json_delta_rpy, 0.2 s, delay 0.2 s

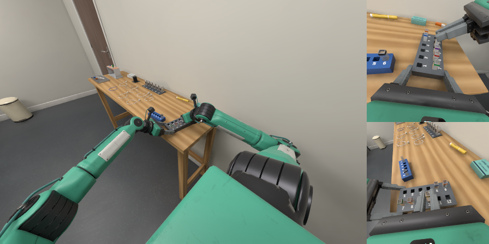R 514 -500 70, 79 -16 -59, -19 -98 1, 12. L 551 -405 20, -16 -83 -53, -98 19 1, 80. Camera 112 -66 504, 53 -57 -62, -73 -68 0

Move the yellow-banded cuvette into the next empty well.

{"right": {"position": {"x": 0.0, "y": 0.0, "z": -3.4}, "grip": 0.00}, "left": {"grip": 0.63}}
